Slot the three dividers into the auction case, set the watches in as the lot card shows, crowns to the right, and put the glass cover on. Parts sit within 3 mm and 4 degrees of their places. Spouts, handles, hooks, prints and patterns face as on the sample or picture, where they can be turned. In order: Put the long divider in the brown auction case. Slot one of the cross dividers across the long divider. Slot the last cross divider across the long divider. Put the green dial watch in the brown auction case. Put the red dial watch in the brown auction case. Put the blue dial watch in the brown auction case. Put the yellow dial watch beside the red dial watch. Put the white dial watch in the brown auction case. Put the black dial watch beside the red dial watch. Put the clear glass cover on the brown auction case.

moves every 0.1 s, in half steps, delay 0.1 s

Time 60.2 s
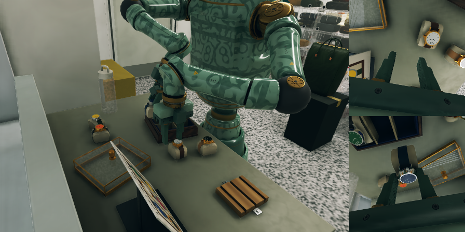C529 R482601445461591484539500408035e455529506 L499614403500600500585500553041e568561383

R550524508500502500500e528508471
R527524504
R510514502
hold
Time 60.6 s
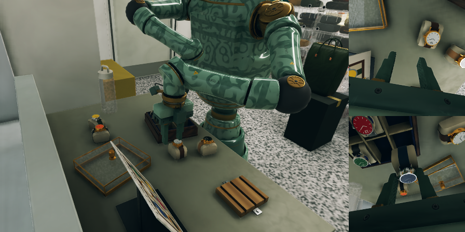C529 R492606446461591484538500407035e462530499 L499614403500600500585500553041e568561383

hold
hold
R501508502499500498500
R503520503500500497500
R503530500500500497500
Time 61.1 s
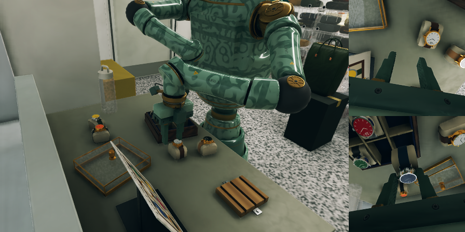C529 R492607446461591484538500407035e462531499 L499614403500600500585500553041e568561383

R503536500500500497500
R501536502
R500530500
R500528500
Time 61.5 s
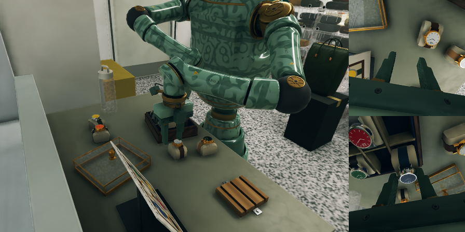C529 R492614446463592485537499407035e462537499 L499614403500600500585500553041e568561383

R501528502
R501524502
R501520502
R501512502
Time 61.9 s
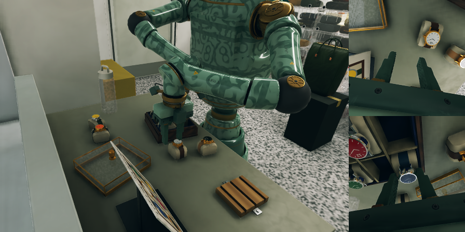C529 R492621446463591484537499407035e463541499 L499614403500600500585500553041e568561383

hold
hold
R500500500500500500505
hold
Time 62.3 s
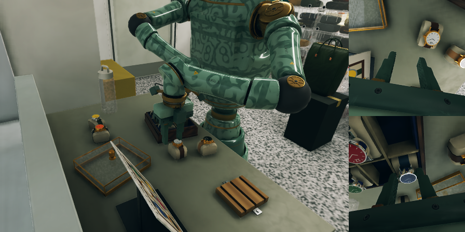C529 R492622446463591484537499407035e463542499 L499614403500600500585500553041e568561383

hold
R501500502
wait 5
R498500501
hold
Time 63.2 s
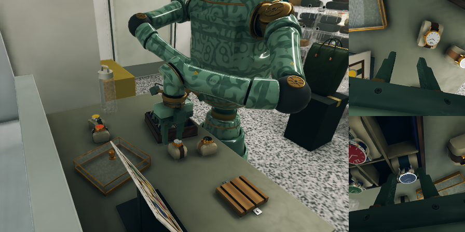C529 R492622446463591484537499407041e463543499 L499614403500600500585500553041e568561383

hold
hold
R501480502
R497460503500496500500
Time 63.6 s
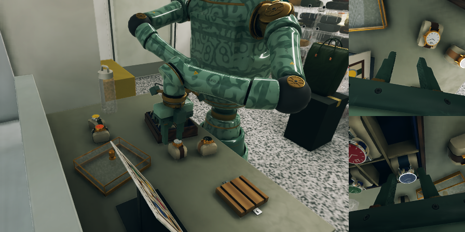C529 R492622447463591484537499407040e463543499 L499614403500600500585500553041e568561383

R481448502502484496500
R463448502502470493500
R451464504505460493500
R450482505506454492500
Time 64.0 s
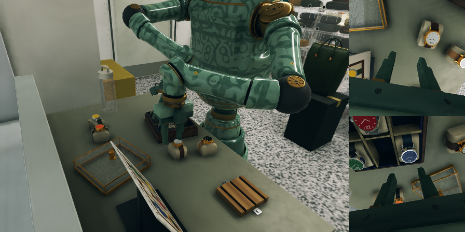C529 R486612447469593480552499414040e457535504 L499614403500600500585500553041e568561383

R450492505506450492500
R448496506506450492500
R448500506508450494500
R448500506509450495500
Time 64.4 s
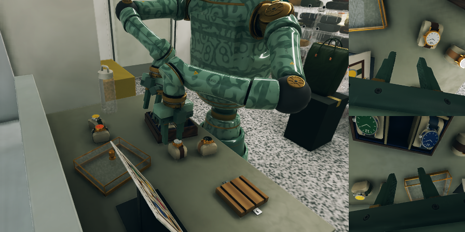C529 R475610448482595476579499439040e448532516 L499614403500600500585500553041e568561383

R448502506509450495500
R447502508509450495500
R445502509510450497500
R445502509512450498500
